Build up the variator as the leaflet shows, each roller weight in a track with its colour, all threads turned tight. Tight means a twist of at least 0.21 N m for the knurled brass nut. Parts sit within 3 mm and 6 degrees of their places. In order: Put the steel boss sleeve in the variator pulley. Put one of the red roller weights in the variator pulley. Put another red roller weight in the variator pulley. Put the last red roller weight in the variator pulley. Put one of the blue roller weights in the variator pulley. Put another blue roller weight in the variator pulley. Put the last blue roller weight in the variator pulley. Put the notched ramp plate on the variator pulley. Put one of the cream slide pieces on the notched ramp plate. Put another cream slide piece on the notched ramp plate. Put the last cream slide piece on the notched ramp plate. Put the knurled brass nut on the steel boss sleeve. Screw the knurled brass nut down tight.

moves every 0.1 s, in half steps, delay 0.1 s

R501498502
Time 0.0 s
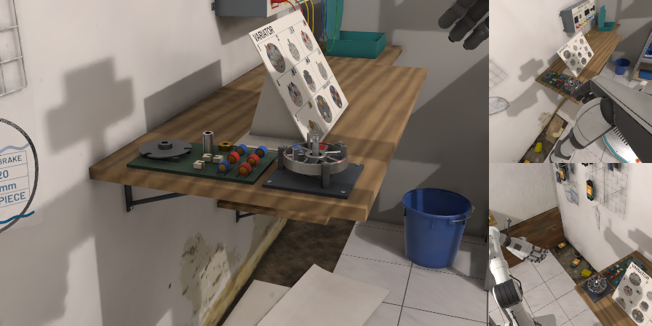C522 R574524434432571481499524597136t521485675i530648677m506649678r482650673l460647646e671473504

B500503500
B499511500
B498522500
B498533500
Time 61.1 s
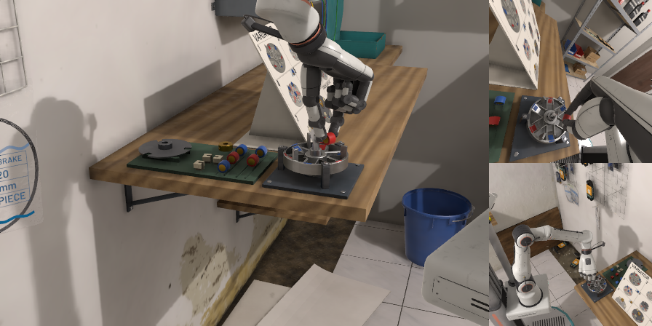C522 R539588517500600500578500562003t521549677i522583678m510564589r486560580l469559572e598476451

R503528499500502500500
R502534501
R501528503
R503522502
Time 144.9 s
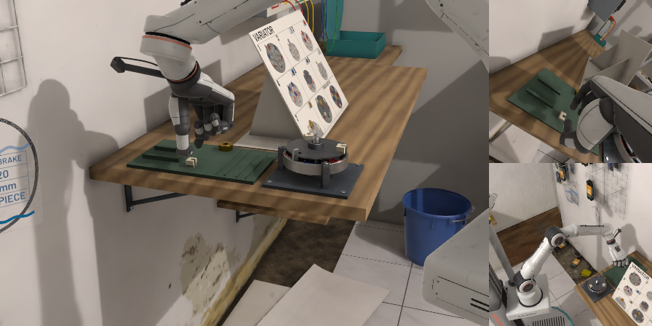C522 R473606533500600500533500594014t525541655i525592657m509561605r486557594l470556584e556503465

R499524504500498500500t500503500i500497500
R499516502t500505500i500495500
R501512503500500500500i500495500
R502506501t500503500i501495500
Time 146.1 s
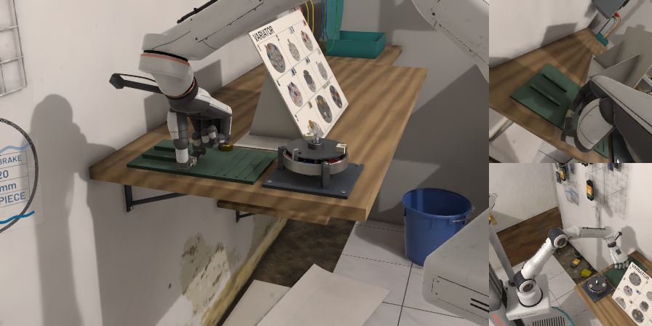C522 R472613534500600500533500594004t524547654i526584656m509561601r486557590l470556581e553506467

R531438490501532503500m500500496r499500496
R553454478503558507500i501493497m500500496r499501496l500501497
R566468474505572511500m500500496r500501496l500501497
R568478474504574512500m500500496r500501496l500501497
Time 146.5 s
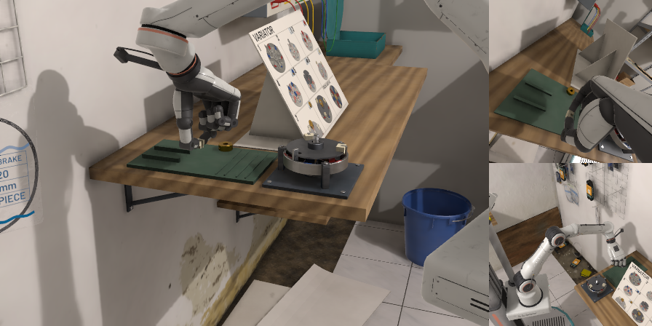C522 R478602532497600501555501583004t525547654i525583657m509562595r486557585l470557577e557502465

R572484476501576513500
R570484475499576512500m500501497r499502498l500501498
R570484475496576509500
R570484475492576504500m500502498r500502499l500501499
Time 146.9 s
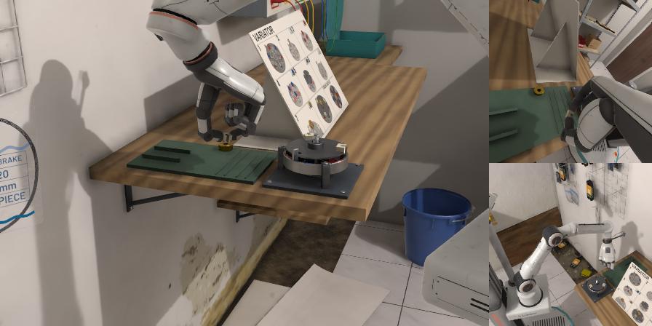C522 R492598527488599508591508541004t525547654i525583657m509562590r486558581l469559573e561498465

R570484475487576498500r500502499
R566482477484574494500
R568482478484574492500
R568484478485574490500
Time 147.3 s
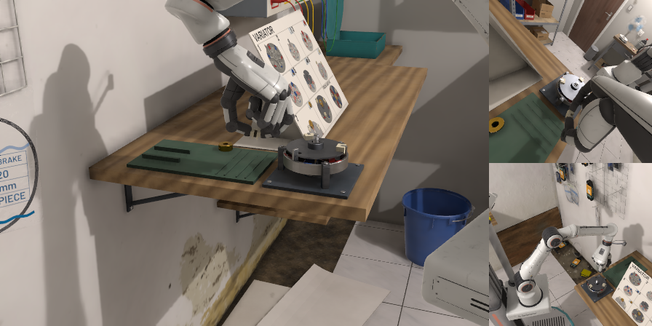C522 R506594521491599508598510484005t525547654i525583657m509564589r486561580l469560572e566496469

R568484478487574491500
R565490479488570492500
R550506483492554494500
R532522488495534497500
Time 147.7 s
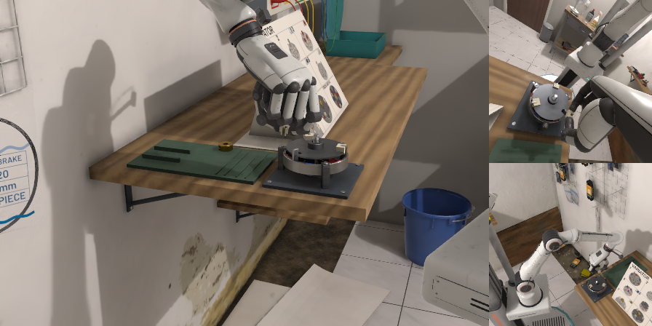C522 R522591516499600501573502431005t525547654i525583657m509564589r486561580l469560572e573493475

R519520493497518498500
R509508497498506499500
hold
hold
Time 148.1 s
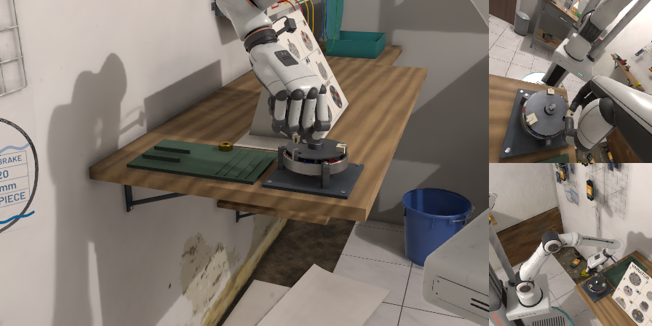C522 R525594515500600500564500423005t525547654i525583657m509564589r486561580l469560572e574493476

R502498501
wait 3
R502504501502502501500
R502508501
R501508498
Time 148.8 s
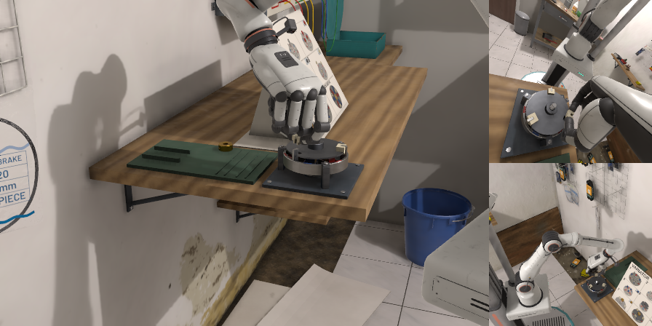C522 R525595515500600500563500423005t525547654i525583657m509564589r486561580l469560572e574493476

R501508498
R503510499
R503510499
hold
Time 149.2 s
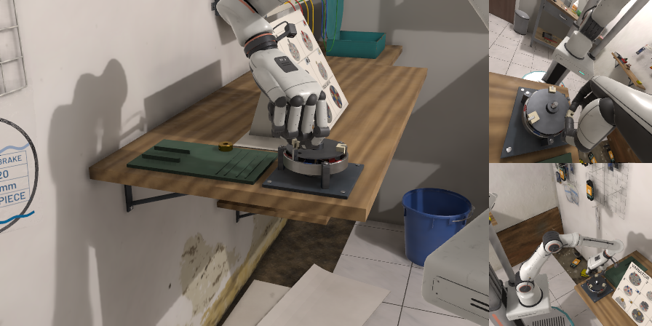C522 R525598515500600500563500423005t525547654i525583657m509564589r486561580l469560572e574494477

R502502501
hold
hold
hold
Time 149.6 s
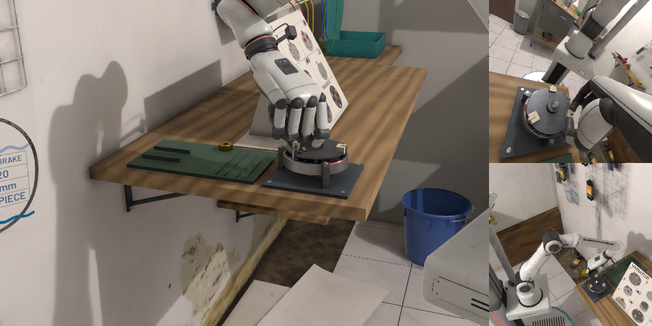C522 R525598515500600500563500423005t525547654i525583657m509564589r486561580l469560572e574494477

hold
R500498500492500512500
R500500500484500520500
R502500501483500522500
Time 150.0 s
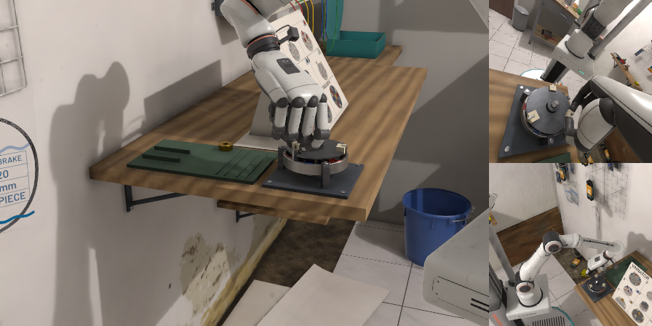C522 R524598514495600496563500423005t525547654i525583657m509564589r486561580l469560572e574494477

R502502501485500519500
R500502500492500512500
R500504500498500503500
R498504499503500495500
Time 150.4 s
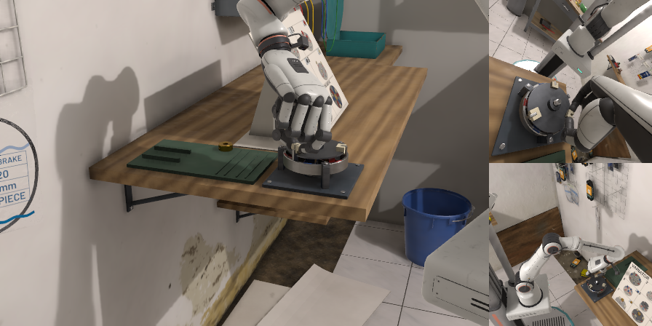C522 R524599514484598487563500422005t525547654i525583657m509564589r486561580l469560572e577493479

R498504499509500489500
R498502499514500486500
R500500500514500483500t500505498i501495497
R500500500509500489500t500502499i500498499
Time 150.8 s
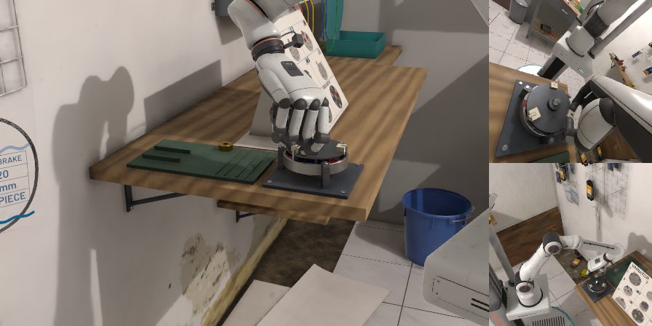C522 R524600514493600495563500422005t525547654i525584657m509564589r486561580l469560572e575494478

R500500500503500495500t500499500i500501500
Rt500498500
Rt500498500i500501500
R500498500503498499500t500497500i500502500
